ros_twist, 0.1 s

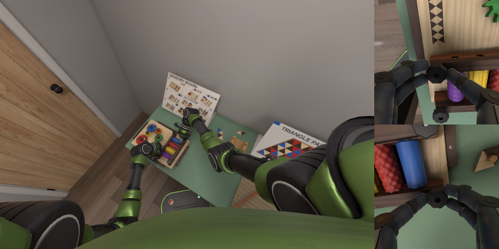R 506 -62 83, 1 0 -100, 72 -69 0, 22, tips 0 -20 145, 12 18 146, -12 20 147. L 421 130 82, 0 1 -100, 62 -78 -1, 23, tips 0 21 145, 12 -19 146, -12 -19 146. Base. Camera 99 -10 1025, 48 -8 -88, -16 -99 0

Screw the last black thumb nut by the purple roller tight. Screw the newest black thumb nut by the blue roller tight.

right_twist: {linear: {x: 0.000, y: 0.000, z: 0.000}, angular: {x: -0.02, y: 0.01, z: -2.28}}
right_gripper: {position: 0.005}
right_thumb: {thumb_x: 0.000, thumb_y: 0.012, thumb_z: -0.006}
right_index: {index_x: 0.000, index_y: -0.010, index_z: -0.003}
right_middle: {middle_x: 0.000, middle_y: -0.018, middle_z: -0.006}
left_twist: {linear: {x: 0.001, y: -0.005, z: -0.001}, angular: {x: -0.02, y: 0.02, z: -2.27}}
left_gripper: {position: 0.005}
left_thumb: {thumb_x: 0.000, thumb_y: -0.033, thumb_z: -0.014}
left_index: {index_x: 0.000, index_y: 0.027, index_z: -0.009}
left_middle: {middle_x: 0.000, middle_y: 0.032, middle_z: -0.013}
cmd_vel: {linear: {x: 0.000, y: 0.000}, angular: {z: 0.00}}
